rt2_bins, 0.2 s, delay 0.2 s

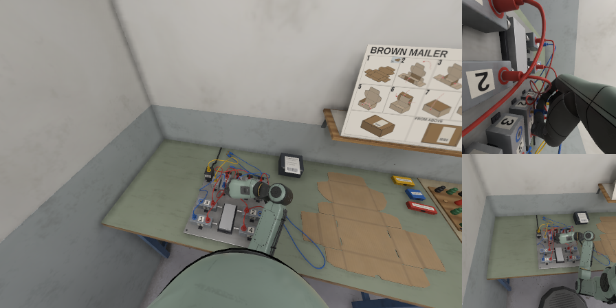R 556 41 75, 72 25 -65, -26 96 8, 0, tips 22 41 129, 26 67 132, 8 53 78, -14 51 69. Base. Head 7 46. Camera 110 9 755, 69 8 -72, 11 -99 0

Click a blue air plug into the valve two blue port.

0 128 128 126 128 128 128 255 129 133 125 129 124 125 128 128 128 128 128 128 128 128 128 128 128
